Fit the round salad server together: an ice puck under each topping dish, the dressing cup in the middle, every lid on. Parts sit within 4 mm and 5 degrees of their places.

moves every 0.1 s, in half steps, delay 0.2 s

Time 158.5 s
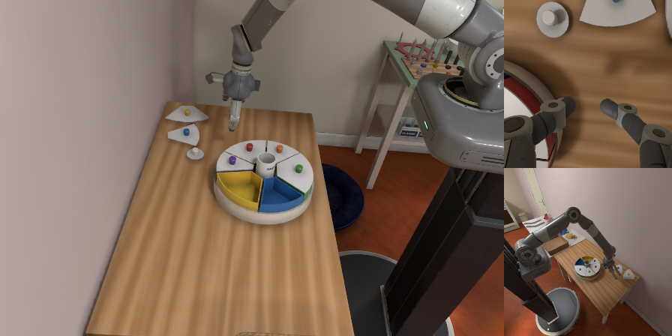C540 R498678519491600498496502600030t500472676i530622659m500526678r470625657e547540464

R402528516502498506500
R415520510500496506500
R425514509500498506500
R445510506502500506500
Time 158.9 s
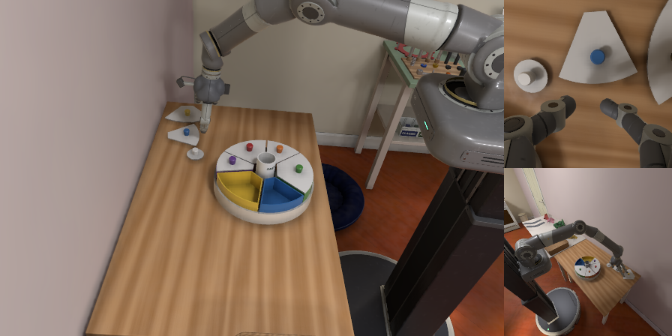C540 R475686524489599498493501600030t500472676i530622659m500526678r470625657e543562470

R465506503
hold
R496500499
hold
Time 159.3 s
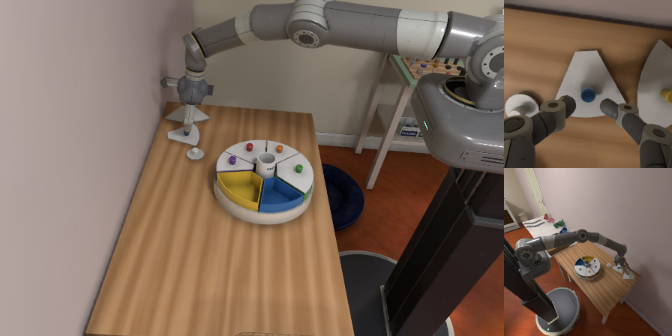C540 R463688526487599499492500600030t500472676i530622659m500526678r470625657e544576475

hold
R498508501501498502500
R498516501t500505500i500502498m500495500
R500522500t500506500m500494500
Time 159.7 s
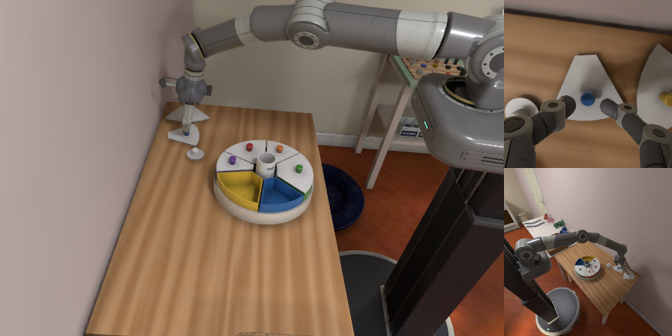C540 R462688526486599499492500600030t500472676i530622659m500526678r470625657e544576475

R500524500m500494500
R500522500t500506500m500494500
R501514502t500506500m500494500
Rt500502499m500497499
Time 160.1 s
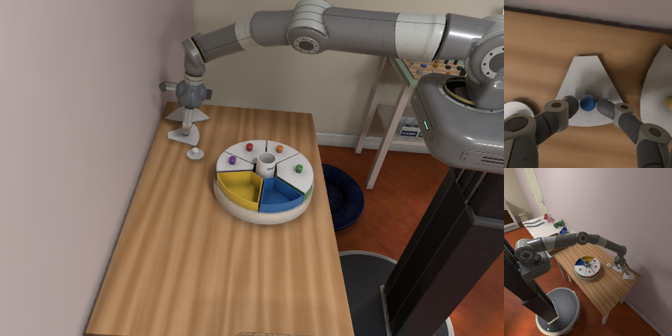C540 R462693526486599499492500600020t500477676i530622660m500521678r470625657e545581476

R502506499t500503498i500500499m500494497r500495504
Ri500498502r500493506
Ri500497503r500493506
Ri500498501r500492506
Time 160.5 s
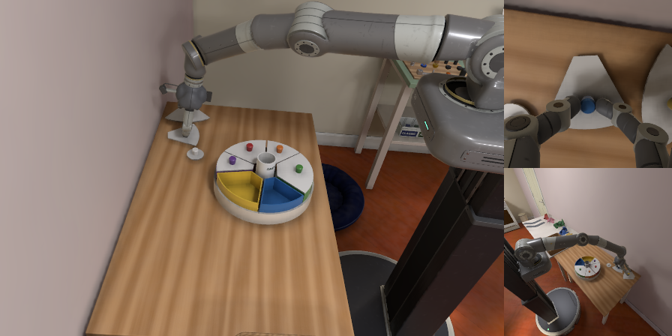C540 R462694526486599499492500600017t500479676i530621661m500519678r470624658e545582477

R502502499i500498501r500492506
R500496500i500498502r500493505
R499482498i500494504r500494504
R499464498
